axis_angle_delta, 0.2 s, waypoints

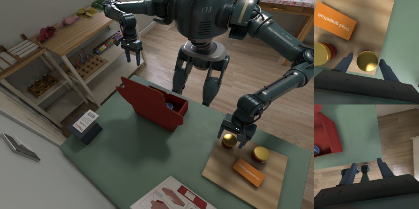R 371 -238 159, 21 0 -98, 1 -100 0, 60. L 506 371 43, 21 -1 -98, -1 -100 1, 77. Base. Camera 855 338 704, -43 -42 -80, -55 82 -14

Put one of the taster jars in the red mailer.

right position: 0.0 0.0 0.0
left position: 0.0 0.0 0.0; gripper: 4.9
base: 0.0 0.0 0.0
